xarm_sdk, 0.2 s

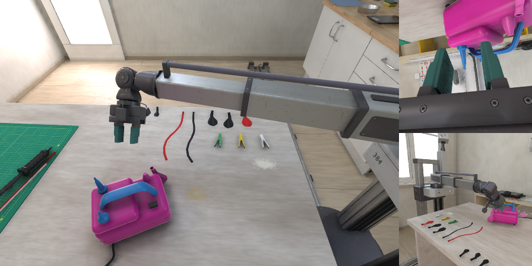R 896 -70 164, 5 68 -73, -100 7 0, 38. Base. Camera 631 351 617, 6 -71 -70, -100 -6 -2
arm.set_servo_cartesian([896.2, -69.7, 163.7, 179.7, 43.0, -94.5])
arm.set_gripper_position(344)
base.move(0.0, 0.0, 0.0)

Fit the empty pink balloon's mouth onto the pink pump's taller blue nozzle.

arm.set_servo_cartesian([887.9, -64.0, 157.1, 179.1, 39.9, -91.8])
arm.set_gripper_position(253)
